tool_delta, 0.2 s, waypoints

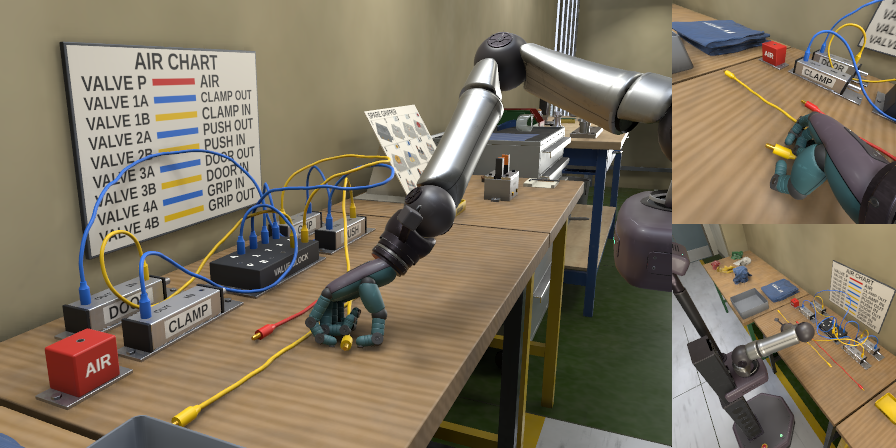R 8 369 762, -6 88 -48, -99 0 13, 15, tips 18 26 106, 17 68 107, 6 44 74, -10 40 66, -21 39 60. Base. Camera 366, 0 24 97, 100 2 0

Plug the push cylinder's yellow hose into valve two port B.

R499500501500500500495t500505500i501495500m500500500r500500500l500500500 B500500500
